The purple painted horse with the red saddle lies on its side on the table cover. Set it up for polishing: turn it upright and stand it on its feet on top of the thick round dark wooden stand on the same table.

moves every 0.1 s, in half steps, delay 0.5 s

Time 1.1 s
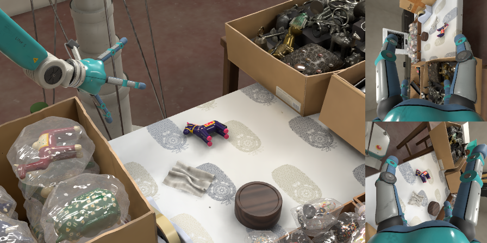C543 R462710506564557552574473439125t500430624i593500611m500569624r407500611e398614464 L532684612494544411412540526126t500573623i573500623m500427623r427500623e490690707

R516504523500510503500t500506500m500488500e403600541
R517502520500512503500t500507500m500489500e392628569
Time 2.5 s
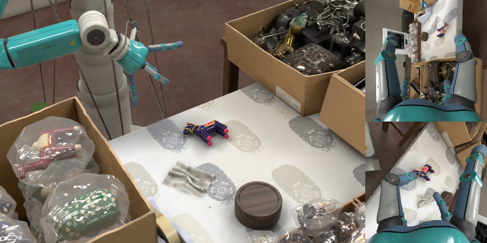C543 R487723527562578507537478410044t500467622i593500611m500525621r406500611e384693506 L532684612494544411412540526126t500573623i573500623m500427623r427500623e490690707

R549546482475482523500
R532532479482482516500
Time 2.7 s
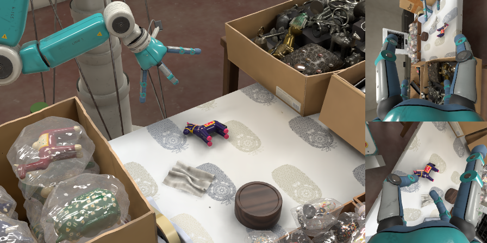C543 R494730531550587495531476408035t500472621i594500610m500521620r405500610e400702514 L532684612494544411412540526126t500573623i573500623m500427623r427500623e490690707

R519520481487486509500
R507508490494492505500
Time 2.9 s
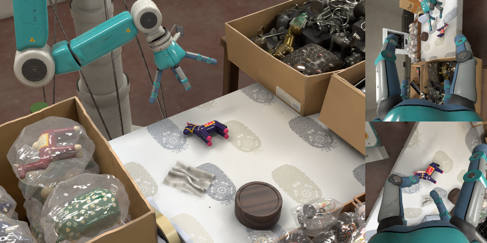C543 R502737532536592484534472410043t500470622i595500609m500527622r406500611e416705517 L532684612494544411412540526126t500573623i573500623m500427623r427500623e490690707

hold
hold
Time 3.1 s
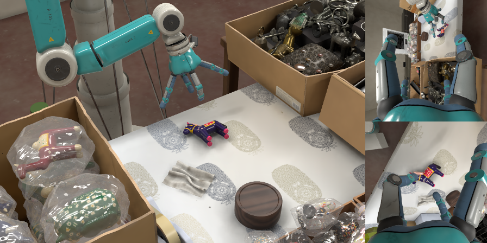C543 R507742530528593477542467416049t500469623i596500608m500531623r406500610e425704517 L532684612494544411412540526126t500573623i573500623m500427623r427500623e490690707

hold
hold
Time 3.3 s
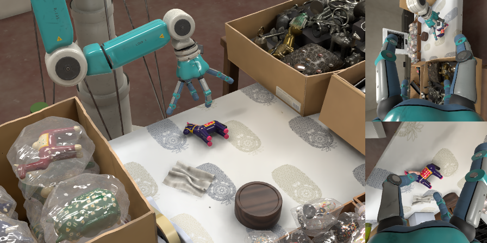C543 R510745528526593474548464420050t500468623i596500608m500531623r405500610e429703515 L532684612494544411412540526126t500573623i573500623m500427623r427500623e490690707

hold
R498496501
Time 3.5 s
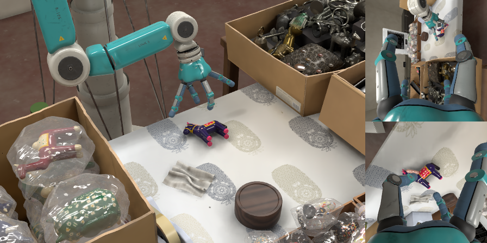C543 R510745527525593473550464421050t500468623i596500608m500531623r405500610e429703515 L532684612494544411412540526126t500573623i573500623m500427623r427500623e490690707

hold
R498496501
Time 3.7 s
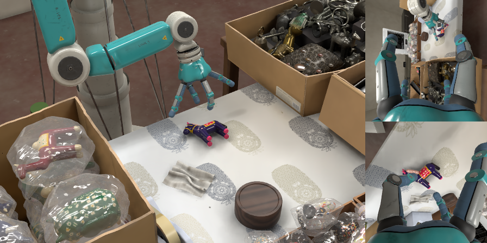C543 R510745527525593473550464421050t500468623i596500608m500531623r405500610e429703515 L532684612494544411412540526126t500573623i573500623m500427623r427500623e490690707

hold
hold
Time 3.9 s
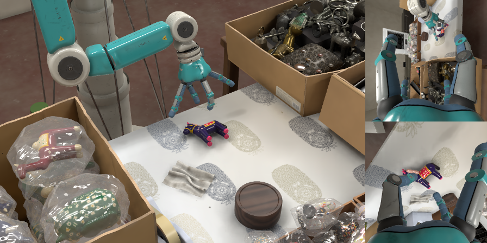C543 R510745527525593473549464421050t500468623i596500608m500531623r405500610e429703515 L532684612494544411412540526126t500573623i573500623m500427623r427500623e490690707

R500518497500502500500
R504538495502504499500e500500500
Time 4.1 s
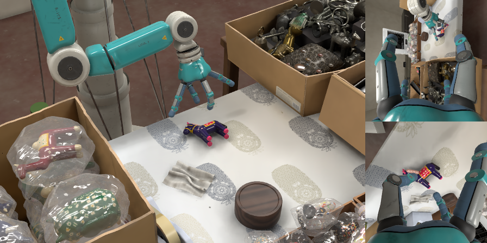C543 R510745527525593473549464421050t500468623i596500608m500531623r405500610e429703515 L532684612494544411412540526126t500573623i573500623m500427623r427500623e490690707

R507552490
R512556486500502500500
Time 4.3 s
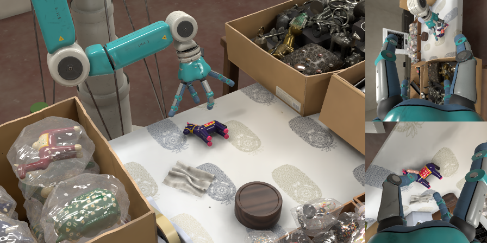C543 R510745527525593474549464421050t500468623i596500608m500531623r405500610e429703515 L532684612494544411412540526126t500573623i573500623m500427623r427500623e490690707

R512548489500502500500
R509536491
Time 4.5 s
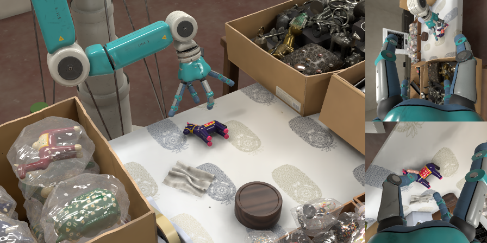C543 R510747527525593473549464421050t500468623i596500608m500531623r405500610e429703515 L532684612494544411412540526126t500573623i573500623m500427623r427500623e490690707

R506524491
R504514495
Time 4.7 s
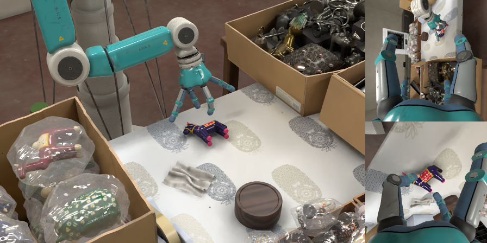C543 R511752526525593474548464420050t500468623i596500608m500531623r405500610e429703515 L532684612494544411412540526126t500573623i573500623m500427623r427500623e490690707

R502504499
hold
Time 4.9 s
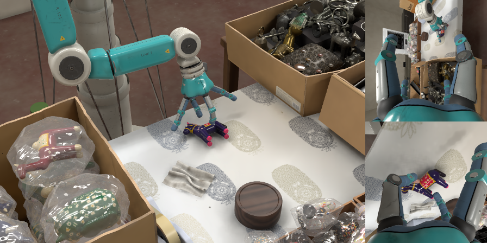C543 R512758525525593473547464419050t500468623i596500608m500531623r405500610e430703516 L532684612494544411412540526126t500573623i573500623m500427623r427500623e490690707

Rt500498501
hold
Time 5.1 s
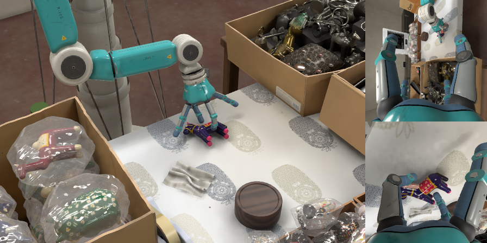C543 R513762524525593473547464419050t500468623i596500608m500531623r405500610e431703516 L532684612494544411412540526126t500573623i573500623m500427623r427500623e490690707

Rt500502501m500496500r498500498
R499498498t500503501m500495500
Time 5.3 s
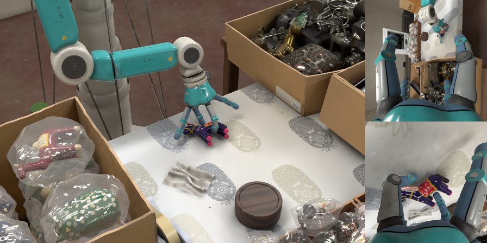C543 R513762524525593474547464419048t500470622i596500608m500531623r405500610e431703517 L532684612494544411412540526126t500573623i573500623m500427623r427500623e490690707

R499496498t500504500m500495500
Rt500505500m500495500
